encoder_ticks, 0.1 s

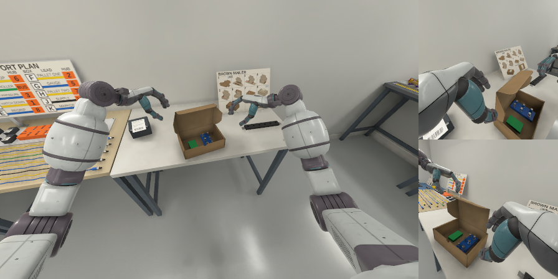R joints 49 30 -4 97 74 -78 -10, 751 -224 1050, 1 51 -86, 81 50 30, 61, tips 21 17 153, 30 99 155, 6 99 155. L joints 56 32 -17 104 61 -72 22, 771 144 1106, 4 -53 -85, -94 26 -21, 62, tips 22 -16 153, 30 -99 154, 6 -100 154. Torso joints 509. Base. Head -7 45. Camera 176 -10 1482, 70 -9 -71, -12 -99 0
2605,2388,2000,3153,2892,1163,1937,61,21,17,153,30,99,155,6,99,155,2686,2411,1856,3235,2740,1225,2302,62,22,-16,153,30,-99,154,6,-100,154,509,0,0,2048,1969,2560

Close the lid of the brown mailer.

2616,2367,2021,3097,2978,1168,1803,62,21,17,153,30,99,155,6,99,155,2688,2409,1857,3212,2770,1228,2266,62,21,-17,153,30,-99,154,6,-100,155,509,0,0,2048,1970,2560
